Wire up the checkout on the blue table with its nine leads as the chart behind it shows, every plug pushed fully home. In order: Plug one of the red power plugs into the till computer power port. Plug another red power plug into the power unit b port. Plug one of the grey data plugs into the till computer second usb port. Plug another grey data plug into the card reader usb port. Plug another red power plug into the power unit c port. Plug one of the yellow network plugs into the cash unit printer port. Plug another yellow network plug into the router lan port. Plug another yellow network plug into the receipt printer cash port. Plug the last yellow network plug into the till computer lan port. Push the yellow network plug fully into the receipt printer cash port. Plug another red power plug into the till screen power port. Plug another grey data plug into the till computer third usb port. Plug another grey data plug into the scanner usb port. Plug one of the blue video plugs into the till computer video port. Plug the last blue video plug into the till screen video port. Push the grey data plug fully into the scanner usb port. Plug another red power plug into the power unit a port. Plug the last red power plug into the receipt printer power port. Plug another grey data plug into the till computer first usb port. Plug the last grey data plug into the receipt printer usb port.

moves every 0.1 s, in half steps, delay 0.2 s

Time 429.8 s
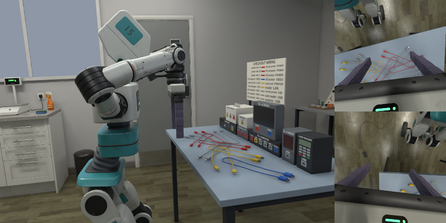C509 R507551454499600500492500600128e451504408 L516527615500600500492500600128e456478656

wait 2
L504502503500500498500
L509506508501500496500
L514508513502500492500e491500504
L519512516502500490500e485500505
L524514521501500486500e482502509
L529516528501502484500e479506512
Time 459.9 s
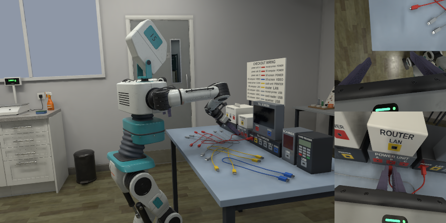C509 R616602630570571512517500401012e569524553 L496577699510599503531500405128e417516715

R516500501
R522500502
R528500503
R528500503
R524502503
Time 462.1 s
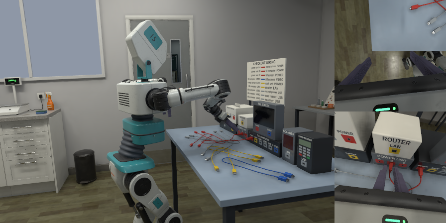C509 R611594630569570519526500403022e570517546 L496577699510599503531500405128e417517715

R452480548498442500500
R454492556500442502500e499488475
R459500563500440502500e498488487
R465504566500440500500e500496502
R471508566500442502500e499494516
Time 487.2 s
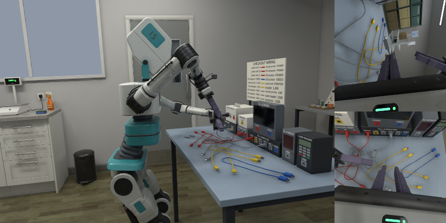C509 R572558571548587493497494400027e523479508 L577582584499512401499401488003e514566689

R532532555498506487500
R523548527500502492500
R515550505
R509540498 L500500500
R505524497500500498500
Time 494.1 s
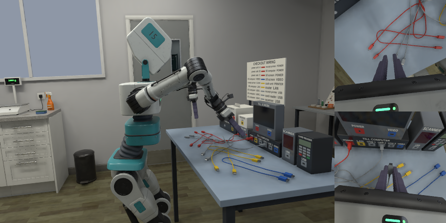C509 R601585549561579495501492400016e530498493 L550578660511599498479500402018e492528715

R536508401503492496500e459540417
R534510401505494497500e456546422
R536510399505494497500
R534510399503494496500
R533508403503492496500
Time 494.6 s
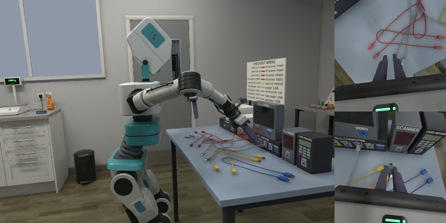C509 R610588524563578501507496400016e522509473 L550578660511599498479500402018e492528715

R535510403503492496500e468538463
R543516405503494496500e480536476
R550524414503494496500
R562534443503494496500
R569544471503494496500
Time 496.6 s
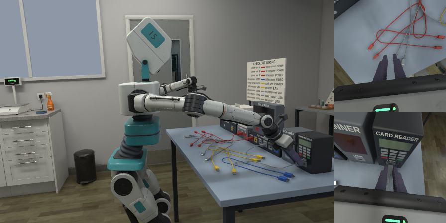C509 R641602493564576511517500401016e527530475 L550578660511599498479500402018e492528715

R524502503
hold
R506500501 L502502500
R498500500
R494500499
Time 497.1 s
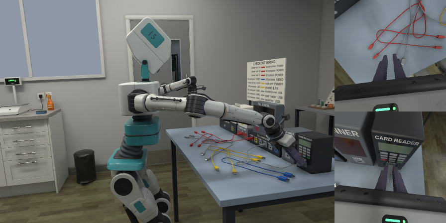C509 R643602493564576511517500401016e528531477 L549578660511599498479500402018e492528715

hold
hold
R496500499500498500510
hold
R496500499500500502500
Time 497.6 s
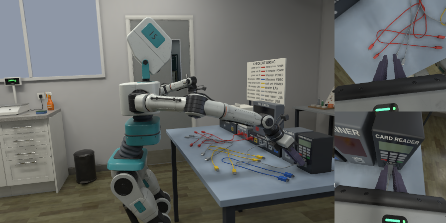C509 R643602493565575511517500401016e527530475 L550578660511599498479500402018e492528715

hold
R496496499 L500500498500498500517
R482482497 L504500493499484494500
R462462495 L507500485498466487500
R441450499498500510500 L509494475500454482500
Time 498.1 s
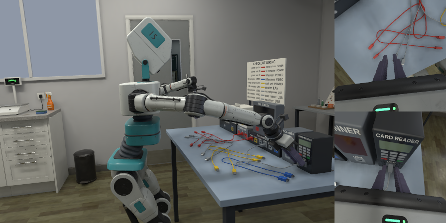C509 R641602493565575511517500402026e527530475 L550578660511599498481500402018e492528715

R426452504498500520500e467446471 L512488468500450480500
R417464520497500526500 L515486466502446478500
R410480535496500530500 L512488468504444478500
R408494545496500532500 L509494475506444479500
R407504549493500533500 L507504487508444479500e561492459
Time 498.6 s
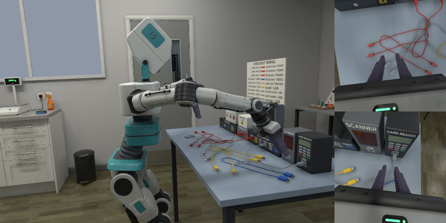C509 R623590495554584509517500401026e518518466 L553576652528596508527500404035e498528712

R408506553493500533500 L504514503512444482500e552476463
R410506556496500532500 L501524516514444482500e543464466
R415514551496500530500 L496536532516444483500e538468465
R424524544497500528500 L492548543517444485500e533474468
R449540531498500522500 L490556551517444487500e531478465
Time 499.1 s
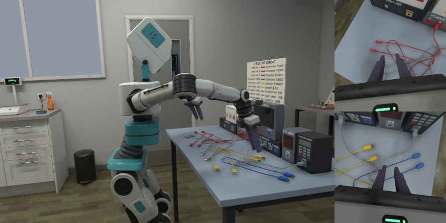C509 R596591510526597504517500401026e517509467 L554580654533586539576500435035e515521701

R475550515499500516500 L487560557518446489500e529478467
R491534506 L486556552518448493500e532488459
R496512501499500504500 L485550546517452495500e532504461
L488544530515462497500
L493538517511474498500
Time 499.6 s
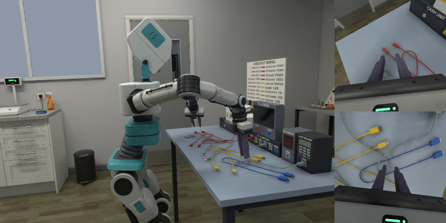C509 R588599514514599502517500401026e520511470 L550596668513574566598500480035e524518691

L497522506504488499500
hold
hold
L500500500500500500500
L501502504
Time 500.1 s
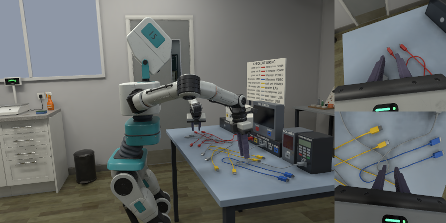C509 R588599514514599502517500401026e521511471 L549601670506571571600500492035e527522688

L502506529
L504512552
L505520556498502500500
L505526546
L502528529
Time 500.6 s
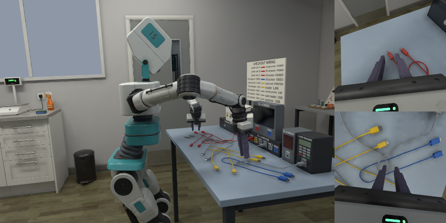C509 R588599514514599502517500401026e521511471 L550603678506571571600500492035e524522692

L501528515502502500465
L501516504
L500506500500500500500
hold
hold
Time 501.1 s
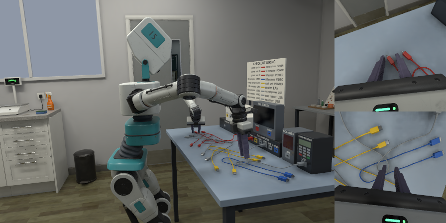C509 R588600514513599502517500401026e521511471 L550609683506570571600500491034e521525696

hold
L500498500
L500478500
L503454496500506500500e491472506
L516436483500518500500e491460504
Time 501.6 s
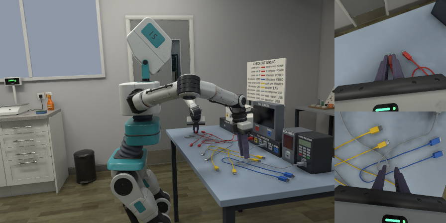C509 R588600514513599502517500401026e521511471 L550608683506571570600500491012e521525696

L529428465500532500500e494458499
L546438442500540500500
L562458423502542500500
L569476410502544500500
L569486406500546500500
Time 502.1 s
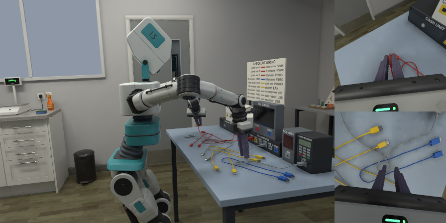C509 R588599514514599502517500401026e521511471 L559592673524571566594500465012e519516696

L569492406498546498500e530484453
L570496404498544498500
L568498403498544500500
L568502403498546500500
L568504403498546500500
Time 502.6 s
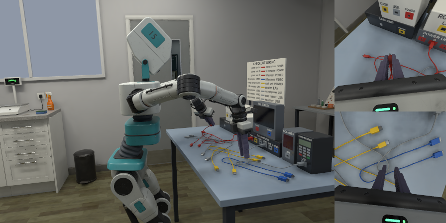C509 R588599514514599502517500401026e521511471 L578589647549570551572501430012e529511682

L568506403498546500500e515500464
L571514408498546500500e515506466
L575524421498544500500e512514478
L577536448498540500500e507522493
L576546474498534498500e503528507
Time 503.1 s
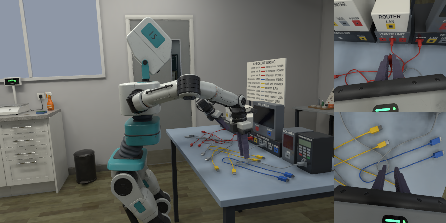C509 R588599514514599502517500401026e521511471 L598591622565571526536501407012e535512671

L566546495498520498500
L552538506
L529524508
hold
hold
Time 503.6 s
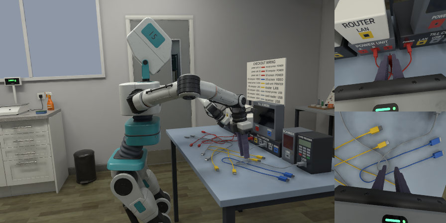C509 R588600514514599502517500401026e520511471 L615602617570571512517500401012e537520668

hold
hold
L500500500
L508498502
L523498507
L527498507
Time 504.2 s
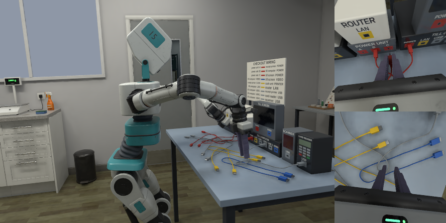C509 R588599514514599502517500401026e520511471 L616602617570571512517500401012e537520669

L520500504
L514500503
L514500503
L520498504
L528498503
